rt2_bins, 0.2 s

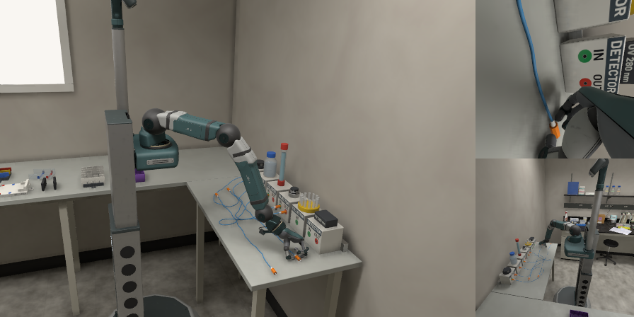R 549 -474 0, -2 -65 -76, 100 -3 0, 15, tips 17 26 106, 17 68 107, 7 44 74. Camera -189 -1581 897, 35 87 -34, 93 -36 4

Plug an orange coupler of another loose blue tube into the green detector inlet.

0 128 128 128 128 128 128 232 128 130 128 128 126 128 128 128 128
